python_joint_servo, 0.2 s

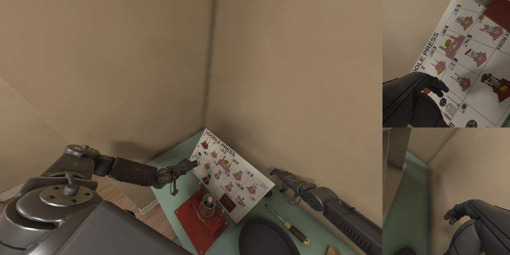R joints 41 54 -71 86 55 -20 6, 549 -250 152, 16 5 -99, 83 53 16, 69, tips 12 -2 104, 20 80 105, 5 80 105, -8 34 55, -18 33 50. L joints 34 59 -90 109 -47 -37 91, 441 181 147, 50 -2 -87, -71 57 -42, 69, tips 13 2 105, 20 -80 106, 5 -80 105, -8 -34 55, -18 -33 50. Torso joints 928. Base. Camera 128 33 801, 65 29 -70, 41 -91 0
right.servo_j([0.714, 0.939, -1.244, 1.500, 0.964, -0.352, 0.097])
right.gripper.move(0.069)
right.move_thumb(0.012, -0.002, 0.104)
right.move_index(0.020, 0.080, 0.105)
right.move_middle(0.005, 0.080, 0.105)
right.move_ring(-0.008, 0.034, 0.055)
right.move_little(-0.018, 0.033, 0.050)
left.servo_j([0.594, 1.023, -1.572, 1.911, -0.814, -0.649, 1.590])
left.gripper.move(0.069)
left.move_thumb(0.013, 0.002, 0.105)
left.move_index(0.020, -0.080, 0.106)
left.move_middle(0.005, -0.080, 0.105)
left.move_ring(-0.008, -0.034, 0.055)
left.move_little(-0.018, -0.033, 0.050)
torso.move(0.928)
base.move(0.000, 0.000, 0.000)

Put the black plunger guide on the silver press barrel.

right.servo_j([0.713, 0.754, -1.264, 1.214, 0.999, -0.408, 0.113])
right.move_thumb(0.013, -0.001, 0.104)
left.servo_j([0.593, 1.023, -1.572, 1.911, -0.816, -0.649, 1.591])
left.move_middle(0.005, -0.081, 0.105)
left.move_little(-0.018, -0.033, 0.049)
